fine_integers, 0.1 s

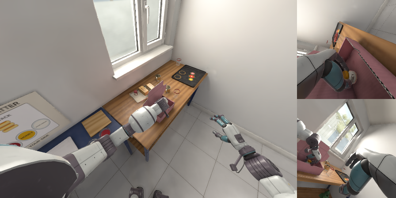R 487 -346 219, 70 26 -67, 60 31 74, 74, tips 21 11 153, 30 105 155, 6 105 154. L 722 30 47, 27 46 -85, -86 50 0, 29, tips 22 -32 153, 29 -80 154, 6 -83 154. Base. Head 11 48. Camera 122 14 803, 65 12 -75, 18 -98 0
48709,-34588,21855,13408,21017,8829,7374,2095,1095,15321,2979,10489,15484,590,10528,15449,72166,2953,4702,-13151,22802,3707,2884,2150,-3198,15303,2948,-7981,15359,591,-8261,15441,0,0,0,1844,8441

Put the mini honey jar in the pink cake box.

48808,-34596,21904,13407,21016,8832,7401,2068,1084,15345,2976,10510,15485,588,10497,15451,72105,3019,4431,-13152,22845,3766,1405,2200,-3796,15204,2950,-7679,15310,592,-7911,15341,0,-1,0,1847,8442
